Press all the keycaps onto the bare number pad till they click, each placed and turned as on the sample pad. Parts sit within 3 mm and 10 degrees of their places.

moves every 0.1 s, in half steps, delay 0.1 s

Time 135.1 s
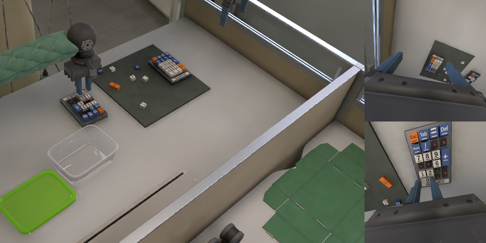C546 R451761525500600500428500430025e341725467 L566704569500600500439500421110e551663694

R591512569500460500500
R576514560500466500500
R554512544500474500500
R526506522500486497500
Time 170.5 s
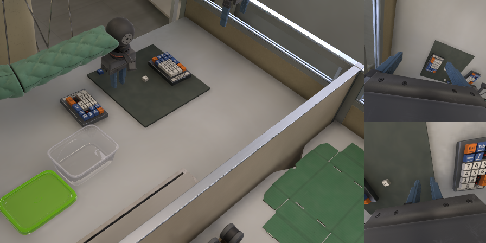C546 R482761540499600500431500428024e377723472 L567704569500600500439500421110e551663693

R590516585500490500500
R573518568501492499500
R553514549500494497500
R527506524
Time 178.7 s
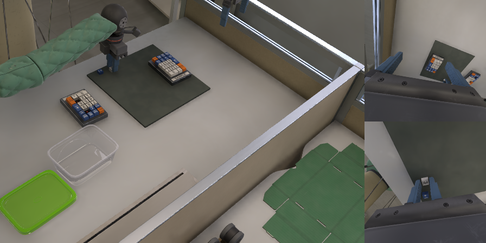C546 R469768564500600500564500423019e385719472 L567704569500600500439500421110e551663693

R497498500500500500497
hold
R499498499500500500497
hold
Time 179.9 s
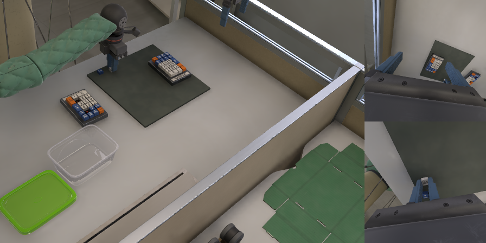C546 R469767564500600500564500423016e384718471 L567704569500600500439500421110e551663693

R466458426
R453470405
R447488396500498500500
R450498396
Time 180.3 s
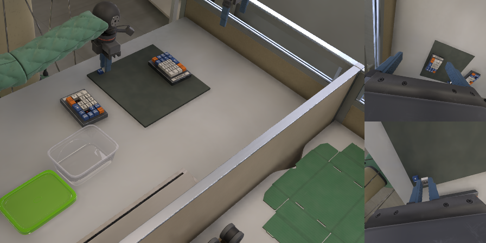C546 R461759548500600500564500423016e366709462 L567704569500600500439500421110e551663693

R450498396
R452498397
R452498397500498500500e404456479
R461502417
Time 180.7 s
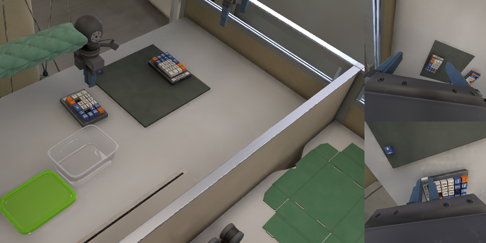C546 R451760526500600500565500424016e343700456 L567704569500600500439500421110e551663694

R471504441
R485502469
hold
R499498501
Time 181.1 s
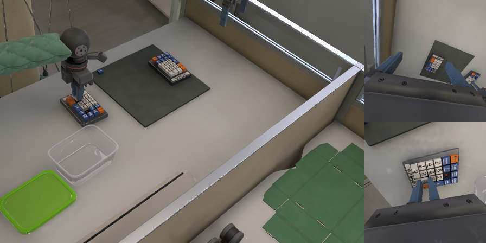C546 R446760515500600500566500425016e335697455 L567704569500600500439500421110e551663694

hold
R499498501
R499506501
R499512501
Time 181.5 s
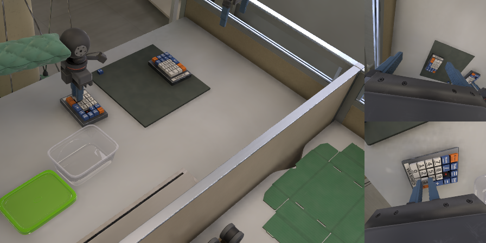C546 R446761515500600500566500424016e335697455 L567704568500600500439500421110e551663693

R499512501
R499510501
hold
hold
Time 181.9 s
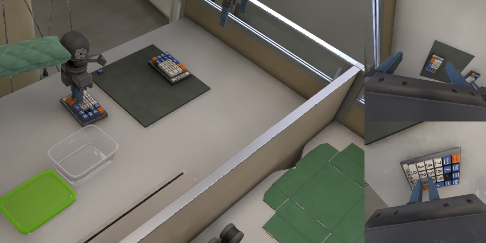C546 R446763515500600500566500424016e335698455 L567704568500600500439500421110e551663693

R499500501500500500505
hold
hold
hold
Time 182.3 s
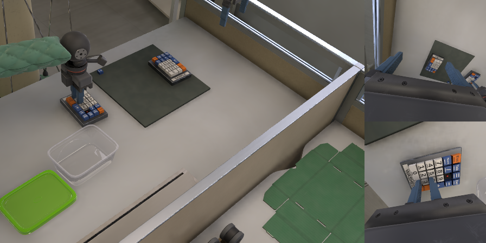C546 R446763515500600500566500424020e335698455 L567704569500600500439500421110e551663693

R499498501
R499494501
R499490501500500500486
R499490501
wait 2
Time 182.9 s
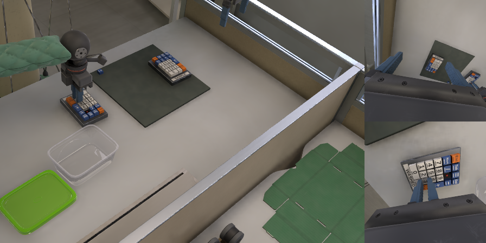C546 R446762515500600500566500424003e335698455 L567704568500600500439500421110e551663693

R499498501
R499504501
R499510501
R499512501
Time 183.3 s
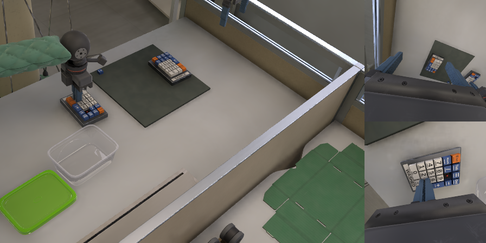C546 R446763515500600500566500424003e335698455 L567704569500600500439500421110e551663693

R499516501
hold
R499516501
hold
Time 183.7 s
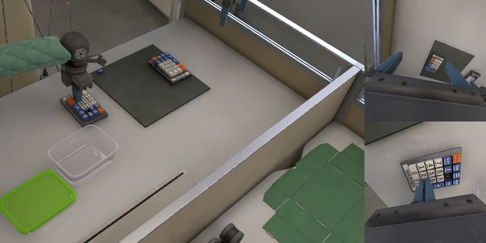C546 R446764515500600500566500424003e335698456 L567704569500600500439500421110e551663693

hold
hold
R499494501
R502476510500500500521
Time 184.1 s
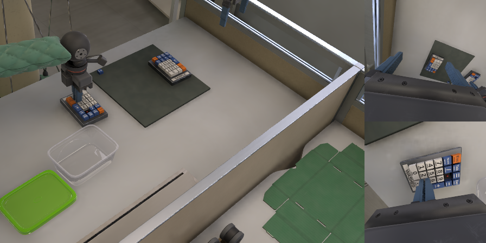C546 R446763515500600500566500424003e335698455 L567704569500600500439500421110e551663693

R512474548
R523484589
R530494613e599538516
R533498621e609542522
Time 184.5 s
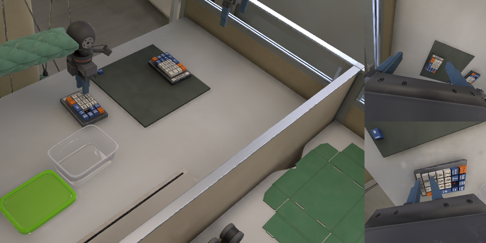C546 R449760527500600500566500424024e343701456 L567704569500600500439500421110e551663694

R534508623e614550532
R533520618e609554539
R525520594
R518514570
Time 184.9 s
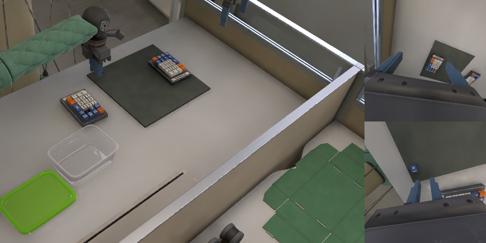C546 R457764554499600500565500424024e370713464 L567704569500600500439500421110e551663693

R508506538
hold
hold
hold
